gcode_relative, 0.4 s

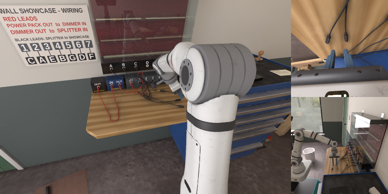R 572 -119 67, 8 -55 -83, 100 5 6, 23. Base. Camera 11 140 480, 80 -9 -59, -11 -99 0

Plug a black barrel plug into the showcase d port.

G91 G1 X-23.6 Y0.9 Z-10.4 A-0.9 B2.6 C-20.7 S22.7
